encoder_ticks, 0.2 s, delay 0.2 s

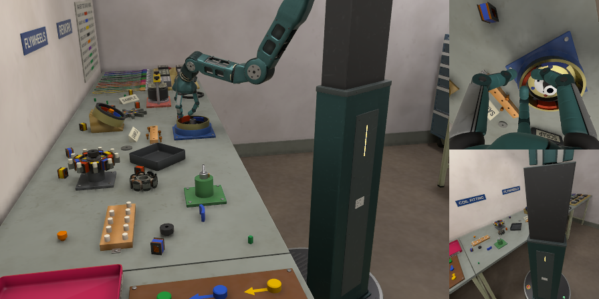R joints -23 23 78 -21 -57 -152, 579 163 857, 14 -1 -99, -99 1 -14, 30, tips 0 -24 153, 20 12 152, -20 12 152. Torso joints 727. Base. Camera -879 1125 1321, 73 -59 -34, -63 -77 -2
1790,2309,2935,1810,1400,314,30,0,-24,153,20,12,152,-20,12,152,727,0,0,2048

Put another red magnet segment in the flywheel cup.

1791,2309,2910,1804,1424,324,30,0,-23,152,20,11,153,-21,12,153,727,0,0,2048
